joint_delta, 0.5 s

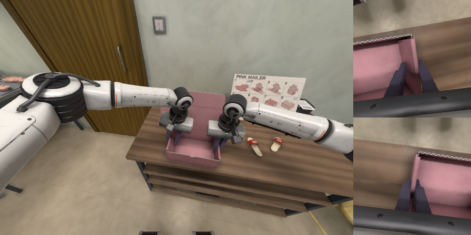R joints 72 42 -82 103 -104 90 -109, 453 -186 719, 1 -1 -100, 19 98 -1, 8. L joints 94 4 -109 74 -86 81 -122, 492 24 729, 3 16 -99, 19 97 16, 29. Torso joints 231. Base. Head 0 43. Camera 152 0 1206, 73 0 -68, 0 -100 0

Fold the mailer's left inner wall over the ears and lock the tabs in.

R497498498494500499497499 L500502498497500504499493 B500500500
